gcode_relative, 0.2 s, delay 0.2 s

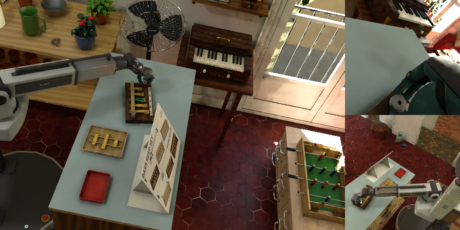R 728 361 59, -1 0 -100, 91 41 -1, 21, tips 15 29 122, 24 65 122, 6 65 122, -8 28 65, -17 31 57. Base. Camera 588 -1172 1584, 14 64 -75, 99 -5 14

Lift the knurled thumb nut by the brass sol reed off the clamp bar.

G91 G1 X-0.6 Y0.4 Z-0.3 A0.0 B0.0 C0.0 S5.1
